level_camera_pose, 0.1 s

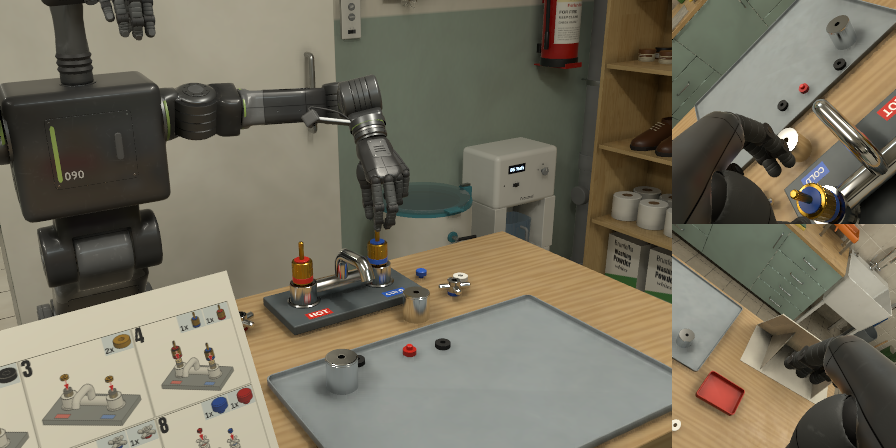R -283 62 1002, 0 100 0, 47 0 -88, 96, tips 15 -12 123, 21 106 124, 4 106 125, -13 107 122, -28 104 102. L 56 409 1148, 0 100 1, -33 -1 94, 43, tips 15 -18 124, 24 -76 125, 6 -76 125, -10 -40 66, -22 -39 59. Camera 1402, -1 34 94, 100 4 0
R429515500500600500547500412096t500500500i500500500m500500500r500500500l500500500 L514602537500600501467499594043t500500500i500500500m500500500r500500500l500500500

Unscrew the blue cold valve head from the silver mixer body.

R429515500500600499547500411096 L514610537500600500467499594044t500501500
